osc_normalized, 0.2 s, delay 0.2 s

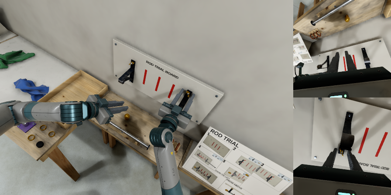R 775 -66 379, 100 5 -1, -5 100 -6, 44. L 585 156 287, 81 -25 -53, 30 96 0, 25. Base. Camera 231 -115 951, 56 25 -79, 56 -82 14

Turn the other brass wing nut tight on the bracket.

[0.004, -0.003, -0.002, -0.620, -0.028, 0.001, 0.32, 0.000, -0.002, 0.000, 0.000, 0.000, 0.000, 0.62, 0.000, 0.000, 0.000]
